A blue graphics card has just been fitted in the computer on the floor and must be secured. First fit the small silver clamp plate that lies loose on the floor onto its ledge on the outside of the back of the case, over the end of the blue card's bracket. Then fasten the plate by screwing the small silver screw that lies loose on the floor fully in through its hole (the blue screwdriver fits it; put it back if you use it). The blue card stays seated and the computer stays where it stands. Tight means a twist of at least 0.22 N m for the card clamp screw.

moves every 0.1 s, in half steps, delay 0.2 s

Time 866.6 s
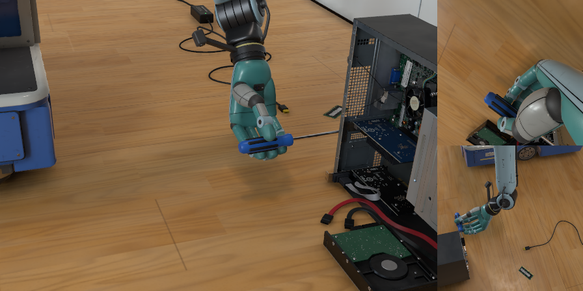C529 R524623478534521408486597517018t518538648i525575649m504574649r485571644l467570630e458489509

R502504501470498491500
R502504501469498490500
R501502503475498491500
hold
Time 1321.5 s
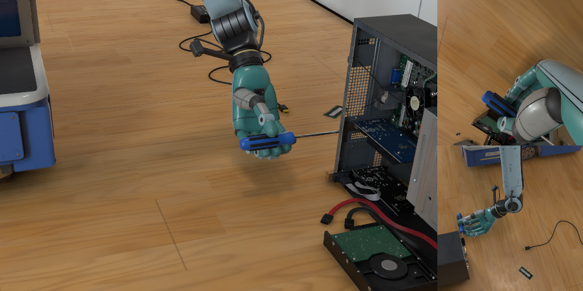C529 R525623481535505407495600503018t519538648i525575649m505573650r485573645l467570630e453500512

R504492500528500508500
R503488499538500511500
R504488498544500513500
R504488498545500514500
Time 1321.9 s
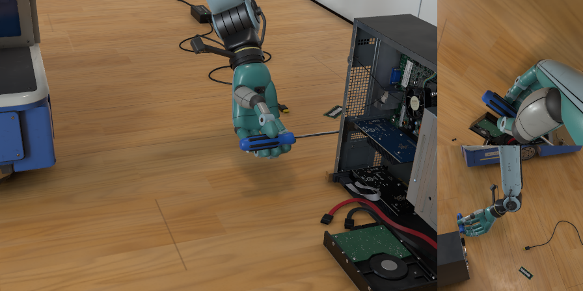C529 R525623481535515408491599513018t519539648i525575649m505573650r485573645l467570630e457493511

R504488498545500514500
R505488496545502514500
R503488495545502514500
R504488493547502515500
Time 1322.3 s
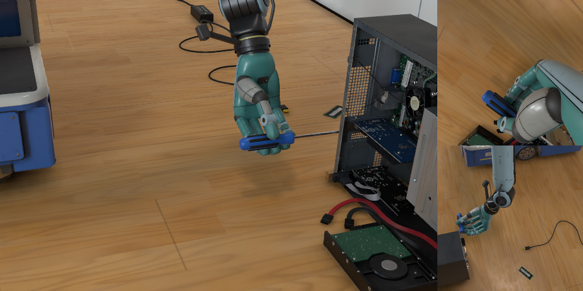C529 R525622481534538414484592535018t519539648i525575649m505573650r485573645l467570630e464478506

R504488493547502515500
R504488493548500513500
R505490491547500512500
R505490491547502512500
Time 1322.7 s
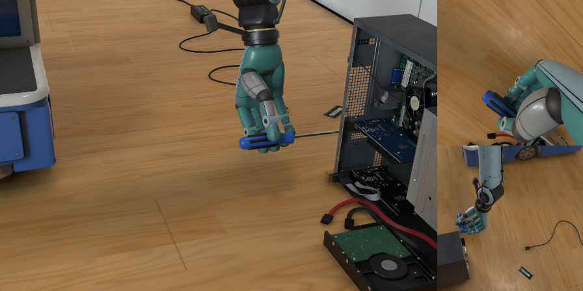C529 R525622481529560426477580556018t519539648i525575649m505573650r485573645l467570630e471466498

R505492491544502513500
R507492493532502508500
R506496494520500505500
hold
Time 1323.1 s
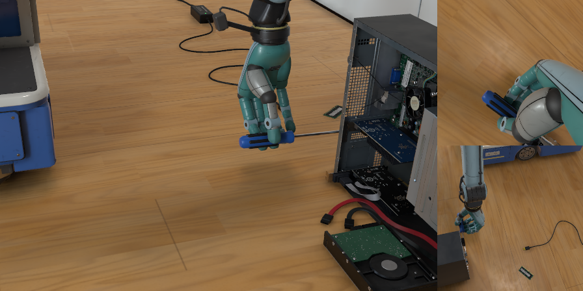C529 R526621480524577441473564572018t519539648i525575649m505573650r485573645l467570630e477460489

hold
hold
hold
R502496497514502504500
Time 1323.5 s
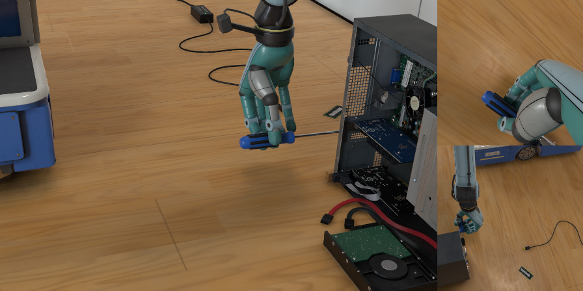C529 R526622480524580444472561574018t519539648i525575649m505573650r485573645l467570630e478459487

R503494495528502508500
R505494491540500511500
R505494491545500511500
R505496491548500513500
